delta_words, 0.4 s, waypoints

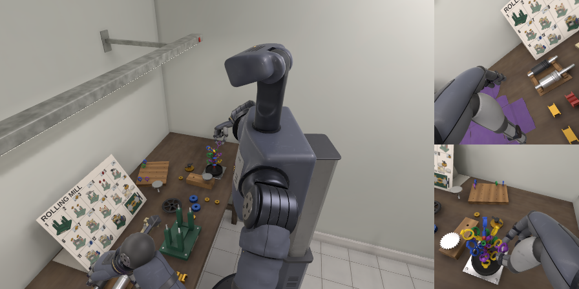R 17 799 1237, -14 87 -48, -95 2 31, 9, tips 15 29 124, 16 62 126, 7 44 67, -10 41 59, -21 40 53. L -265 692 382, 0 100 0, 96 0 -30, 96, tips 15 12 123, 21 -106 124, 4 -106 125, -13 -107 122, -28 -104 102. Base. Camera 981, 0 55 84, 100 -1 0

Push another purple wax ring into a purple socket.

R right 1 down 9 near 7 tipnear 4 cw 1 tipleft 2 close 9t501506499i500494498m500500500r500500500l500500501 L left 1 B500500500
